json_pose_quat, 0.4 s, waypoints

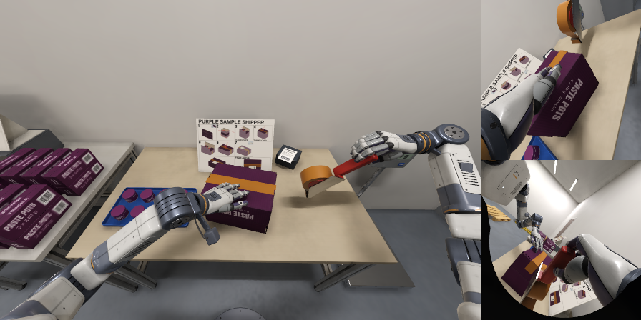R 494 -372 347, 3 70 -71, -9 71 70, 18, tips 14 32 124, 19 65 124, 5 66 124, -12 63 121, -28 65 110. L 405 47 189, 9 -9 -99, -73 68 -13, 20, tips 56 -104 74, 26 -144 97, 6 -134 119, -18 -145 97, -40 -122 85. Base. Head 0 43. Camera 134 -1 688, 73 0 -68, 0 -100 0
{"right": {"position": [0.494, -0.372, 0.347], "rotation": [0.031, -0.034, 0.925, 0.378], "gripper": 0.018, "thumb": [0.014, 0.032, 0.124], "index": [0.019, 0.065, 0.124], "middle": [0.005, 0.066, 0.124], "ring": [-0.012, 0.063, 0.121], "little": [-0.028, 0.065, 0.110]}, "left": {"position": [0.405, 0.047, 0.189], "rotation": [0.024, -0.398, 0.915, -0.060], "gripper": 0.020, "thumb": [0.056, -0.104, 0.074], "index": [0.026, -0.144, 0.097], "middle": [0.006, -0.134, 0.119], "ring": [-0.018, -0.145, 0.097], "little": [-0.040, -0.122, 0.085]}, "base": [0.000, 0.000, 0.000], "head": [0.000, 0.749]}

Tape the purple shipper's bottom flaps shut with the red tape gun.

{"right": {"position": [0.513, -0.427, 0.304], "rotation": [0.123, -0.147, 0.967, 0.166], "gripper": 0.003, "thumb": [0.019, 0.068, 0.108], "index": [0.020, 0.045, 0.117], "middle": [0.004, 0.061, 0.122], "ring": [-0.012, 0.064, 0.121]}, "left": {"position": [0.410, 0.073, 0.225], "rotation": [0.011, -0.403, 0.914, -0.052], "gripper": 0.027, "thumb": [0.056, -0.103, 0.074], "middle": [0.004, -0.150, 0.105], "little": [-0.040, -0.123, 0.085]}, "head": [0.002, 0.749]}
